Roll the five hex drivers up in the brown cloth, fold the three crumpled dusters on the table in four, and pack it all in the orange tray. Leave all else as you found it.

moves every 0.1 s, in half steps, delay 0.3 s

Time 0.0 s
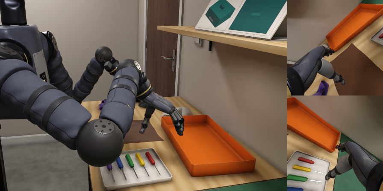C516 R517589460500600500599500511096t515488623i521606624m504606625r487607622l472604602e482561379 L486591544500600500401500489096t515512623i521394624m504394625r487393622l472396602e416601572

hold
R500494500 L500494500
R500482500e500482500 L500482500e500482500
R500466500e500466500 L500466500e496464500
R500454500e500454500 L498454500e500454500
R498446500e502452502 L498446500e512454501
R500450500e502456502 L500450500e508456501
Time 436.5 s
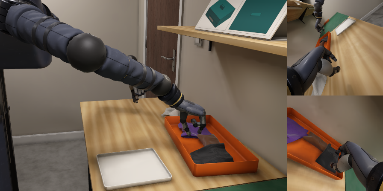C516 R548597483515599502598485516011t515528624i515566625m507544574r490540566l478539560e469522421 L492604587508598480467521592010t515471625i515435625m507456574r490460566l479461560e411548646

hold
hold
R500500504t500501500i500499500e506494504
R499500510t501508498i501493498m500500499r500500499l500500499
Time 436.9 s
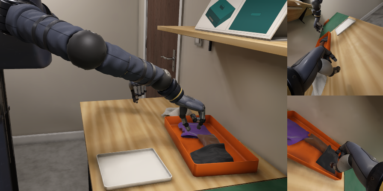C516 R548595484514599502598486516011t515528624i515566625m507544574r490540566l478539560e469521421 L492604587508598480467521592010t515471625i515435625m507456574r490460566l479461560e411548646

R501502518t500501500i500499500m499500500r499500500l501500500
R500504524t501507498i501493498m500500499r500500499l501500499
R500506532500498500500t501512496i502488496m500500497r500500497l501500497
R497506540t500499500i500501500m500500501r500500501l500500501
R499506546t500503500i500498500m500499500r500501500l500501500
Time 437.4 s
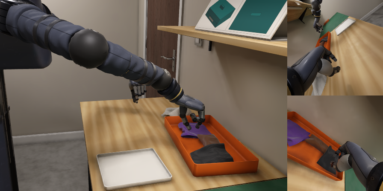C516 R548595486514599502598486516006t515532623i516562625m506544573r490540565l479539559e470521423 L492604587508598480467521592010t515471625i515435625m507456574r490460566l479461560e411549646

R499508550500498500500t499494502i498506502m500500502r500500502l500500502
R498508552t500504499i500496499m500500499r500500499l500500499
R498508552500498500500t500495502i499505502m500500501r500500501l500500501e520506535
R498508552
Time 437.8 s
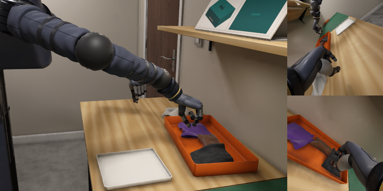C516 R548597495514599503597486517000t516537622i517557623m506543573r490540565l479539559e474523429 L492604587508598480467521592010t515471625i515435625m507456574r490460566l479461560e411549646

R499508550
R498508552500498500500
R498508552
R498508552
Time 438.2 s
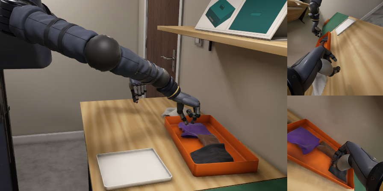C516 R547599506514599503597486519004t515533624i516561625m506543574r490540566l479539560e478526437 L492604587508598480467521592010t515471625i515435625m507456574r490460566l479461560e411549646

R498508552500498500500
R498506552e513506541
R498508552500498498500e513504543
R501510550500498498500
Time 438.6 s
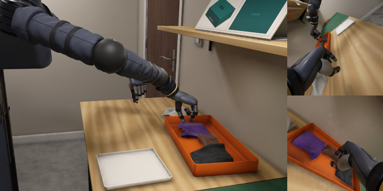C516 R547601518513599503597486520006t515532624i515562625m506543574r490540566l479539560e480529445 L492604587508598480467521592010t515471625i515435625m507456574r490460566l479461560e411549646

R499514548500498500500
R499518546
R499520546
R499526544
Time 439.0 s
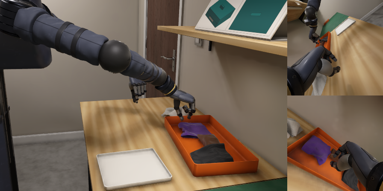C516 R547603528514599503597486521006t515532625i515562625m506543574r490540566l479539560e482530455 L492604587508598480467521592010t515471625i515435625m507456574r490460566l479461560e411549646

R501530542
R502530534
R500530526
R499528514
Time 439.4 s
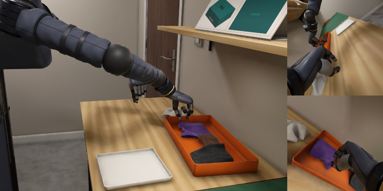C516 R546608538514599503597486522006t515532625i515562625m506543574r490540566l479539560e482535465 L492604587508598480467521592010t515471625i515435625m507456574r490460566l479461560e411549646

R500524506e497508516
R500518500
R500510500
hold
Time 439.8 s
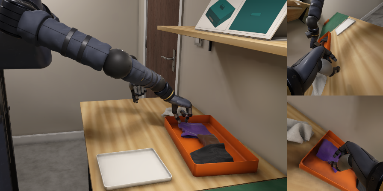C516 R546614543514599503597486522006t515532625i515562625m506543574r490540566l479539560e481538470 L492604588508598480467521592010t515471625i515435625m507456574r490460566l479461560e411548646

hold
R500500500
hold
hold
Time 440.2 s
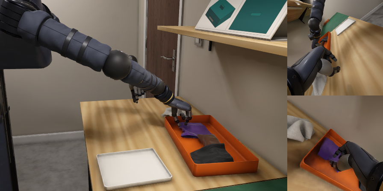C516 R546616543514599503597486522006t515532625i515562625m506543574r490540566l479539560e481539471 L492604587508598480467521592010t515471625i515435625m507456574r490460566l479461560e411548646

R500504500
R500508500
R500514500
R500516498
R500518500
R502518500
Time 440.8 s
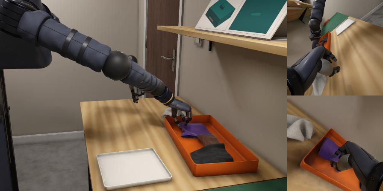C516 R547618543514599503597486522006t515532625i515562625m506543574r490540566l479539560e481540472 L492604587508598480467521592010t515471625i515435625m507456574r490460566l479461560e411548646

R500514500
R500510500
R500506500
hold
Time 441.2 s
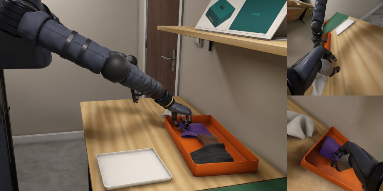C516 R547621543514599503597486522006t515532625i515562625m506543574r490540566l479539560e480542473 L492604587508598480467521592010t515471625i515435625m507456574r490460566l479461560e411548646

hold
R500502500t499505500i500496500
R500504500i500495500
R500504500t500506500i501495500
Rt500505500i501495500
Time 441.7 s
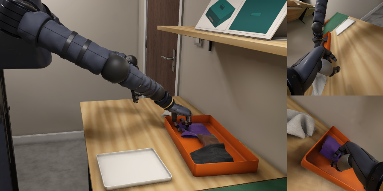C516 R547622543514599503597486521005t515533625i515561626m506543574r490540566l479539560e479542474 L492604587508598480467521592010t515471625i515435625m507456574r490460566l479461560e411548646

Rt500505500i500495500
Rt500505500i500494500
Rt500506500i501494499
Rt500507499i501493498
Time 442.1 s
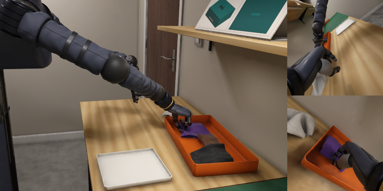C516 R547623543514599503597486522000t515539625i516556626m506543574r490540566l479539560e479543474 L492604587508598480467521592010t515471625i515435625m507456574r490460566l479461560e411548646

Rt500508499i501493498
Rt501510496i502489496r500500499l500500499
Rt502518493i503481493m500500497r500500497l500500497
Rt503525490i505474489l501500497
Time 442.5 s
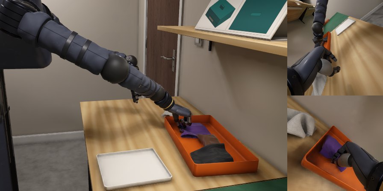C516 R547623543514599503597486522000t515540626i516555626m506543574r490540566l479539560e479543474 L492604587508598480467521592010t515471625i515435625m507456574r490460566l479461560e411548646

Rm500500497r500500497
Rm500500497r500500497l501501498
Rm500500497l501500498
R500498500m500500497r500500497l500500498
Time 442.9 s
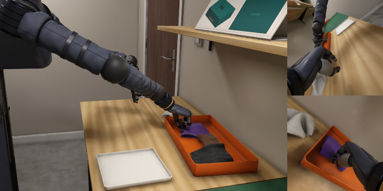C516 R547623543514599503597486521000t515541626i516553626m506543571r490540563l479539557e479543474 L492604587508598480467521592010t515471625i515435625m507456574r490460566l479461560e411548646

R500494500m500500497r500500497l500500498
R502488500500500498500m500500497l500500498
R504484500m500500497r500501497l500501498
R504480500500502496500m500500497l500501498
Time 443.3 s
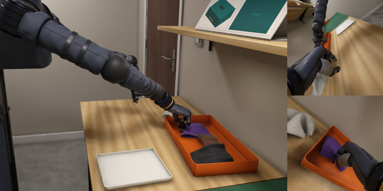C516 R547622543514599503597486522000t515541626i516554626m506543567r490540560l479540554e479542474 L492604587508598480467521592010t515471625i515435625m507456574r490460566l479461560e411548646

R504476498502502496500m500501498
R504474500502500496500r499501499l500501499
R506474500500500496500m500501499e508484495
R506476500500502496500r499501499
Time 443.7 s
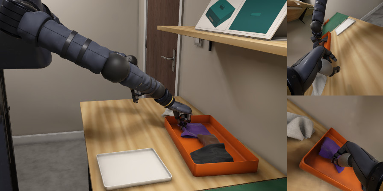C516 R548618543516599503596483521000t515541626i516554626m506544564r490541557l479541552e480541472 L492604587508598480467521592010t515471625i515435625m507456574r490460566l479461560e411548646

R508478501r500502499
R510478501500502498500
R512478501500502496500
R512480501
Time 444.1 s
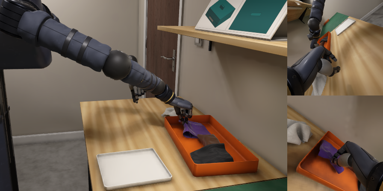C516 R549613543519598504596481520000t515541626i516554626m506545563r490542556l478542551e481538471 L492604587508598480467521592010t515471625i515435625m507456574r490460566l479461560e411549646

R512480503500500496500
R514480503500500496500
R514480503502500496500
R514482503502502496500
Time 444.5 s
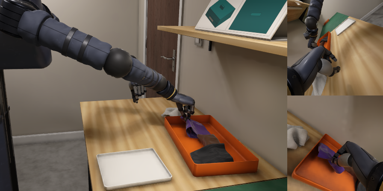C516 R552609544521598504596478519000t515541626i516554626m506545563r490543556l478542551e482537471 L492604587508598480467521592010t515471625i515435625m507456574r490460566l479461560e411549646

R512484501
R508488501
R504492500
R502498500
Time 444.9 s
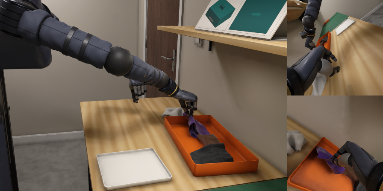C516 R555605544523597505595476518000t515541626i516554626m506545563r490543556l478542551e482536471 L492604587508598480467521592010t515471625i515435625m507456574r490460566l479461560e411549646

hold
hold
hold
R500498500500500498500
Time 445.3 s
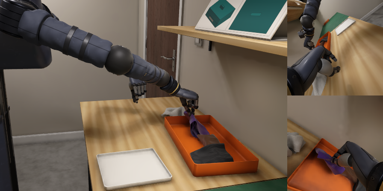C516 R556604544524597505595476518000t515541626i516554626m506545563r490543556l478542551e483535472 L492604587508598480467521592010t515471625i515435625m507456574r490460566l479461560e411549646

R502496500
R506492500
R512488501500500498500
R514484501500502496500
R516480503500502496500e505486508
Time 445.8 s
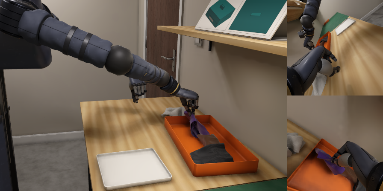C516 R556603545524597505595475518000t515541626i516554626m506545563r490543556l478542551e483535472 L492604587508598480467521592010t515471625i515435625m507456574r490460566l479461560e411549646

R518478503500500496500
R518478503500500496500
R516482503500502496500
R518480503
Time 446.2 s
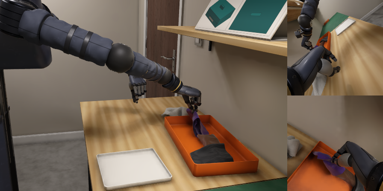C516 R560599545527596505595473517000t515541626i516554626m506545563r490543556l478542551e484533473 L492604587508598480467521592010t515471625i515435625m507456574r490460566l479461560e411549646

R518480503500500496500
R520480501502500496500
R520482503502500496500
R522484502500502496500
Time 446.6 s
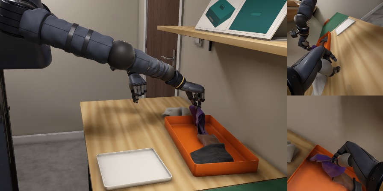C516 R564595546529595505594470516000t515541626i516554626m506545563r490543556l478542551e484531475 L492604587508598480467521592010t515471625i515435625m507456574r490460566l479461560e411549646

R522488504500500496500
R522488504500500494500
R524488504
R524488504500500496500
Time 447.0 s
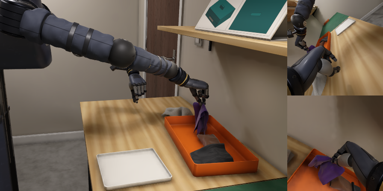C516 R568592547532595505593468516000t515541626i516554626m506545563r490543556l478542551e484530477 L492604587508598480467521592010t515471625i515435625m507456574r490460566l479461560e411549646

R524488504500500496500
R522490504500500494500
R520490505
R516492503
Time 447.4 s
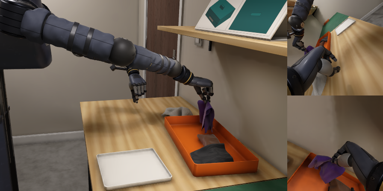C516 R574589547535594505592465516000t515541626i516554626m506545563r490543556l478542551e484530481 L492604587508598480467521592010t515471625i515435625m507456574r490460566l479461560e411549646

R512494501502500498500
R506496500
R502498498500500498500
hold
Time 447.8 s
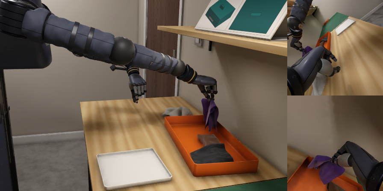C516 R577588548537593506591463516000t515541626i516554626m506545563r490543556l478542551e484530485 L492604588508598480467521592010t515471625i515435625m507456574r490460566l479461560e411549646

hold
hold
hold
R500500500
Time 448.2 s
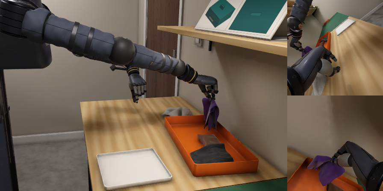C516 R578588548537593506591462516000t515541626i516554626m506545563r490543556l478542551e484530485 L492604587508598480467521592010t515471625i515435625m507456574r490460566l479461560e411549646

hold
hold
hold
hold
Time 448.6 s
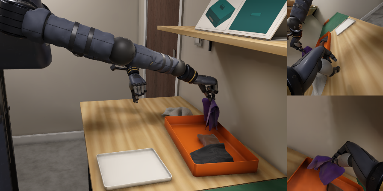C516 R578588548537593506591462516000t515541626i516554626m506545563r490543556l478542551e483530485 L492604587508598480467521592010t515471625i515435625m507456574r490460566l479461560e411549646

hold
R500498500e504496498 L500498500e500504502
Re506500494 Le500508506
Re507508490 Le499514508
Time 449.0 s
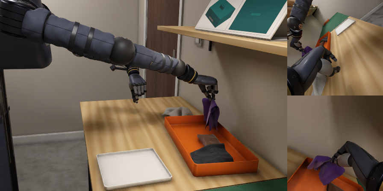C516 R578588548537593506591462516000t515541626i516554626m506545563r490543556l478542551e483530485 L492604587508598480467521592010t515471625i515435625m507456574r490460566l479461560e411549646

Re505514488 Le499518508
Re507516488 Le499520508
Re507518486 Le499522510
Re507520486 Le501524510
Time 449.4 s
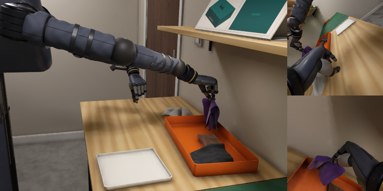C516 R578588548537592506591462516000t515541626i516554626m506545563r490543556l478542551e485531483 L492604587508598480467521592010t515471625i515435625m507456574r490460566l479461560e411551647

Re507518488 Le501524510
Re505518490 Le501524508
Re505518490 Le502524506
Re505516492 Le502522506
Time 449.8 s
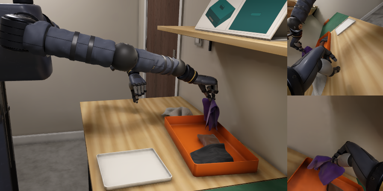C516 R578588548537592506591462516000t515541626i516554626m506545563r490543556l478542551e486535481 L492604587508598480467521592010t515471625i515435625m507456574r490460566l479461560e411556649

Re502514494 Le502518506
R500500500e502510496 L500500500e502514504
Re500508498 L500502500e500510502
hold
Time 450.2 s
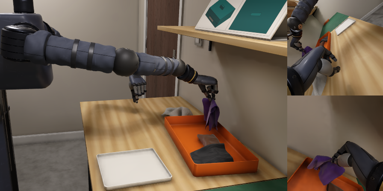C516 R578587548537592506591462516000t515541626i516554626m506545563r490543556l478542551e487539479 L492604587508598480467521592010t515471625i515435625m507456574r490460566l479461560e411561650

hold
hold
hold
L500500500
R498500500
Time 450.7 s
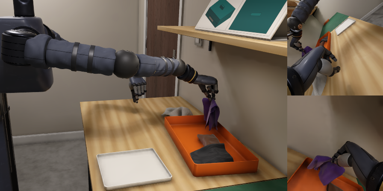C516 R578588548537593506591462516000t515541626i516554626m506545563r490543556l478542551e487539479 L492604587508598480467521592010t515471625i515435625m507456574r490460566l479461560e411562650

R496500500500500502500
R492500497
R486500497500498504500
R478500496500498506500
R474498496497498508500
R470498496497498508500
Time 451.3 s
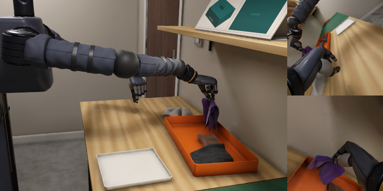C516 R576588548536593506592463516000t515541626i516554626m506545563r490543556l478542551e487539477 L492604588508598480467521592010t515471625i515435625m507456574r490460566l479461560e411562650

R468498494499496508500
R466500496499496510500
R468500494497498510500
R468498496497498508500
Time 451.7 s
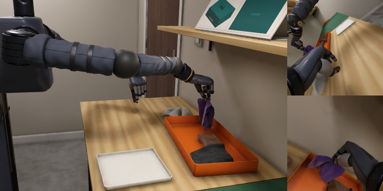C516 R571588547531595506593468518000t515541626i516554626m506545563r490543556l478542551e488538472 L492604588508598480467521592010t515471625i515435625m507456574r490460566l479461560e411562650

R468500494497496508500
R468500496499496510500e499490480
R468500494499498510500e501486484
R468500494497498510500
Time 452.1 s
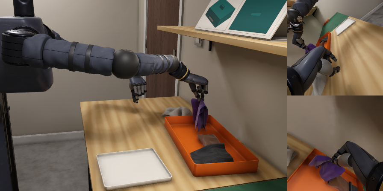C516 R564588546525597505594474520000t515541626i516554626m506545563r490543556l478542551e488538468 L492604588508598480467521592010t515471625i515435625m507456574r490460566l479461560e411562650

R468500494497496510500
R468502496499496508500
R468504496499498508500
R468506496497500508500
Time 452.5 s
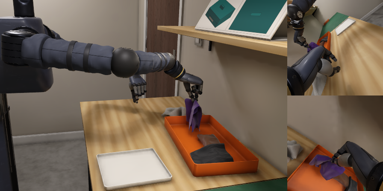C516 R556588544518598504596481523000t515541626i516554626m506545563r490543556l478542551e488535464 L492604587508598480467521592010t515471625i515435625m507456574r490460566l479461560e411562650

R468506494497500508500
R470508496497498508500
R476506496499498508500
R482504497
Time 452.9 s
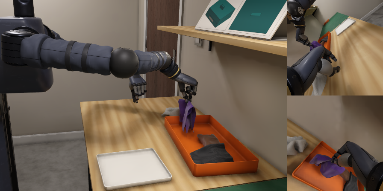C516 R550589543513599503596487524000t515541626i516554626m506545563r490543556l478542551e487536461 L492604587508598480467521592010t515471625i515435625m507456574r490460566l479461560e411562650

R488502497500500502500
R492502499498500502500
hold
hold
